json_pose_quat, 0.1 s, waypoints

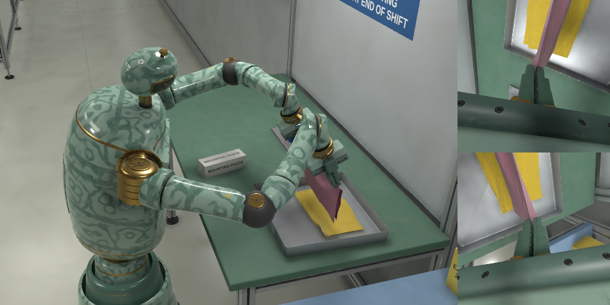R 661 -142 189, 40 8 -91, 90 15 41, 2. L 621 69 189, 41 6 -91, -90 -15 -42, 3. Base. Camera 233 -1409 1048, 8 86 -50, 100 -9 0
{"right": {"position": [0.661, -0.142, 0.189], "rotation": [0.131, 0.630, 0.747, 0.166], "gripper": 0.002}, "left": {"position": [0.621, 0.069, 0.189], "rotation": [0.160, -0.746, 0.631, -0.141], "gripper": 0.003}, "base": [0.000, 0.000, 0.000]}

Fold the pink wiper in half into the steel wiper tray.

{"right": {"position": [0.660, -0.140, 0.189], "rotation": [0.131, 0.635, 0.745, 0.160], "gripper": 0.001}, "left": {"position": [0.621, 0.072, 0.189], "rotation": [0.157, -0.743, 0.635, -0.140], "gripper": 0.004}, "base": [0.000, -0.008, -0.023]}
